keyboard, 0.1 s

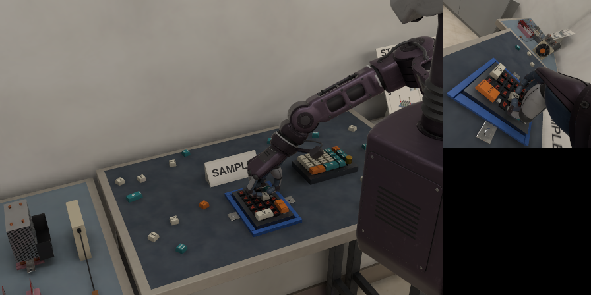R 64 730 975, -3 100 -1, -93 -3 -38, 6, tips 14 25 91, 16 50 92, 6 37 56, -8 34 50, -18 34 45. Base. Camera 758, -2 52 85, 100 4 0

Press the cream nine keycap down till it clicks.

> r1 z3 thumb 0 -2 1 index 0 3 0
